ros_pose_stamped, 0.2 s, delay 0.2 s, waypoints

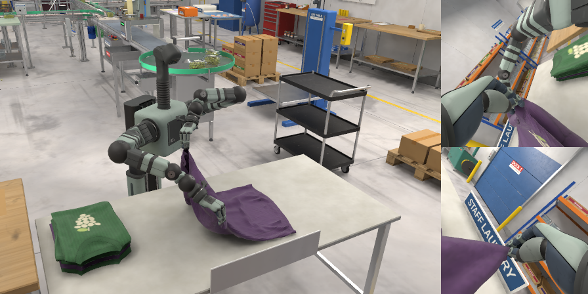R 617 -358 996, 35 11 -93, 94 -7 34, 0, tips 11 37 104, 18 42 105, 4 36 105, -11 38 102. L 289 -164 1150, 12 -35 -93, -28 89 -37, 0, tips 10 -47 100, 17 -34 102, 1 -41 105, -10 -38 102. Base. Camera 1256 -1473 1925, -46 78 -43, 86 52 2
right_pose: {position: {x: 0.6173, y: -0.3583, z: 0.9961}, orientation: {x: 0.712, y: 0.677, z: 0.165, w: 0.083}}
right_gripper: {position: 0.0000}
right_thumb: {thumb_x: 0.0113, thumb_y: 0.0368, thumb_z: 0.1040}
right_index: {index_x: 0.0182, index_y: 0.0417, index_z: 0.1054}
right_middle: {middle_x: 0.0042, middle_y: 0.0362, middle_z: 0.1048}
right_ring: {ring_x: -0.0107, ring_y: 0.0383, ring_z: 0.1025}
left_pose: {position: {x: 0.2890, y: -0.1638, z: 1.1498}, orientation: {x: -0.151, y: 0.970, z: -0.185, w: 0.034}}
left_gripper: {position: 0.0000}
left_thumb: {thumb_x: 0.0102, thumb_y: -0.0472, thumb_z: 0.1003}
left_index: {index_x: 0.0171, index_y: -0.0336, index_z: 0.1018}
left_middle: {middle_x: 0.0014, middle_y: -0.0413, middle_z: 0.1053}
left_ring: {ring_x: -0.0103, ring_y: -0.0380, ring_z: 0.1024}
base: {forward: 0.0000, left: 0.0000, turn_left: 0.000}

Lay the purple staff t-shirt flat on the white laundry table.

right_pose: {position: {x: 0.6160, y: -0.3600, z: 0.9865}, orientation: {x: 0.712, y: 0.678, z: 0.165, w: 0.082}}
right_gripper: {position: 0.0005}
right_thumb: {thumb_x: 0.0169, thumb_y: 0.0665, thumb_z: 0.0870}
right_index: {index_x: 0.0153, index_y: 0.0210, index_z: 0.0950}
right_middle: {middle_x: 0.0042, middle_y: 0.0288, middle_z: 0.1003}
right_ring: {ring_x: -0.0107, ring_y: 0.0385, ring_z: 0.1025}
left_pose: {position: {x: 0.2870, y: -0.1693, z: 1.1366}, orientation: {x: -0.151, y: 0.970, z: -0.186, w: 0.034}}
left_thumb: {thumb_x: 0.0161, thumb_y: -0.0661, thumb_z: 0.0880}
left_index: {index_x: 0.0152, index_y: -0.0230, index_z: 0.0954}
left_middle: {middle_x: 0.0044, middle_y: -0.0318, middle_z: 0.1000}
left_ring: {ring_x: -0.0102, ring_y: -0.0385, ring_z: 0.1022}
base: {forward: 0.0002, left: 0.0003, turn_left: 0.000}
